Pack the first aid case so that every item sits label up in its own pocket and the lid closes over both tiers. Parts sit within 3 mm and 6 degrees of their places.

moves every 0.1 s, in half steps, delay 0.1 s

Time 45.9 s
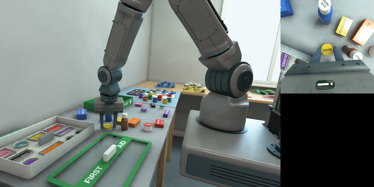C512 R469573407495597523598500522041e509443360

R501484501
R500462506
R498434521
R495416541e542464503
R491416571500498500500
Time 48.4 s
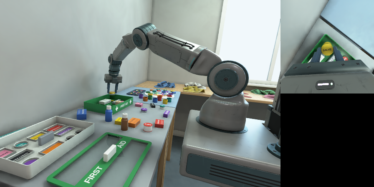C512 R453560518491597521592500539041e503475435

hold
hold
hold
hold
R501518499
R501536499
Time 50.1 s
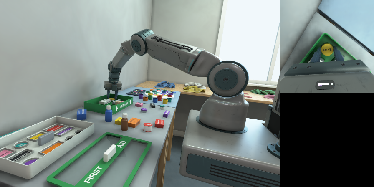C512 R453572518491597521592500539050e501481436

R500498500
hold
hold
hold
R500484500
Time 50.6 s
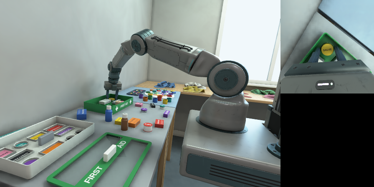C512 R453572518491597521592500539050e501481436

R500466500
R501450499
R507446490500500500506
R519450465499498499500
R533460437496496499500
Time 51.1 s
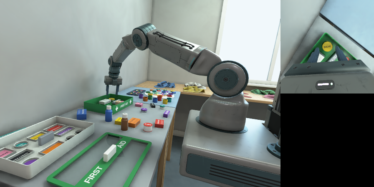C512 R455560515491597521592500540056e503471432

R546472407493490498500
R557482392490486496500
R561490382487482493500e528418437
R561498379486480491500
R562502378486478491500
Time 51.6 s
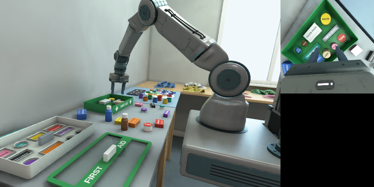C512 R469556487492599511586501551056e510449417

R564504379485476490500
R564506379486476488500
R562508378485476487500
R562508378485476487500
R565510381486476486500
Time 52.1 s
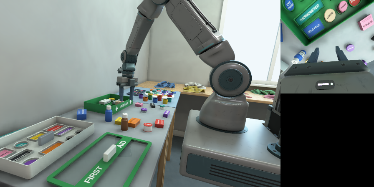C512 R486557456501600498573501568056e520435406

R564512382487476487500
R562512381487478487500
R564514382490480487500
R564516385492482489500
R555516396493484490500
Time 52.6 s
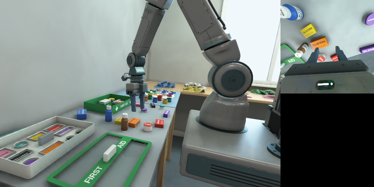C512 R503561425513599491558500581056e527428395

R545514412493490493500
R532512438496494496500
R520508464
R509504483
R503502494
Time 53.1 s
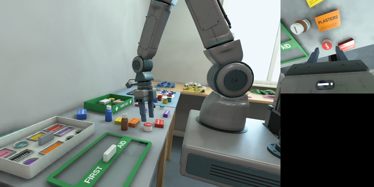C512 R511563410517598489554500584056e530426391

hold
hold
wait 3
R499508501
R500518503
R501526501
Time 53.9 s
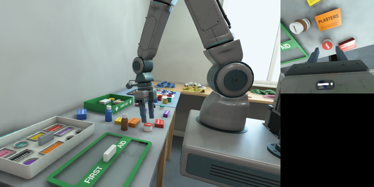C512 R511565410517598489554501584056e528427392

R500530500
R500528500
R500522500
R500512500
R500504500
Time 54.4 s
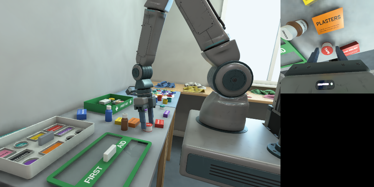C512 R511571410517598489554501584056e522431394

hold
R500500500501500499481
hold
R500500500500500500500
hold
